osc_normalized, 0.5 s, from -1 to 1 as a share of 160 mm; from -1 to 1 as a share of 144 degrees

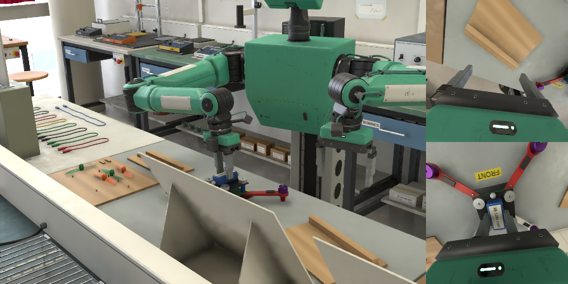R 533 15 86, 3 11 -99, 27 96 12, 31. L 565 384 171, 0 0 -100, -3 -100 0, 110. Base. Camera 1688 824 680, -76 -56 -33, -58 81 -4

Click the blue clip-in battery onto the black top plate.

[0.004, 0.021, -0.026, -0.042, 0.013, 0.000, 1.00, 0.000, 0.000, 0.000, 0.000, 0.000, 0.000, -1.00, 0.000, 0.000, 0.000]
